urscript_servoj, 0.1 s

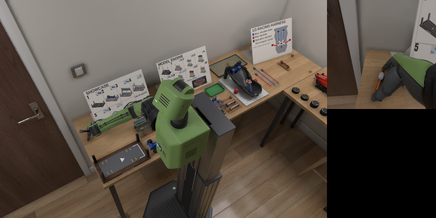R joints -7 42 71 -63 124, 361 -604 14, 35 -12 -93, -35 -94 -1, 54, tips 15 0 125, 15 94 127, 6 44 68, -10 40 61. Torso joints 818. Base. Camera 400 496 1447, -31 -56 -77, -87 50 0
servoj([-0.1162, 0.7354, 1.2440, -1.0912, 2.1615])
rq_move(113)
set_thumb([0.015, 0.000, 0.125])
set_index([0.015, 0.094, 0.127])
set_middle([0.006, 0.044, 0.068])
set_ring([-0.010, 0.040, 0.061])
set_torso([0.818])
set_base([0.000, 0.000, 0.0000])

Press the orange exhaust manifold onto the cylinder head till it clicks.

servoj([-0.1160, 0.7380, 1.2436, -1.0940, 2.1607])
rq_move(152)
set_thumb([0.016, 0.028, 0.125])
set_index([0.017, 0.068, 0.129])
set_middle([0.006, 0.044, 0.065])
set_ring([-0.010, 0.040, 0.059])
